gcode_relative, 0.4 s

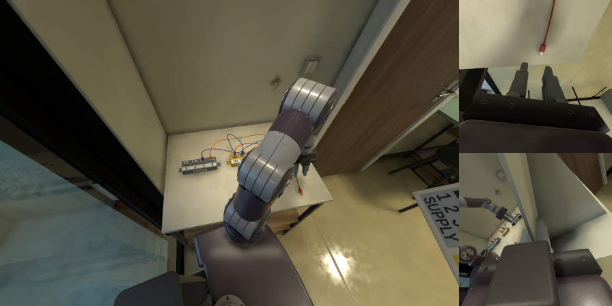R 467 -266 332, 43 88 -22, 72 -48 -49, 7. L 383 311 134, 5 -30 -95, 93 -33 15, 29. Base. Head 70 52. Camera -32 70 745, 21 58 -79, 94 -34 0

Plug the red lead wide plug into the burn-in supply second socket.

T1 G91 G1 X0.0 Y0.3 Z0.1 A0.0 B0.0 C0.0 S0.0
T2 G91 G1 X20.5 Y-23.2 Z-51.9 A-13.5 B12.8 C-2.5 S28.6
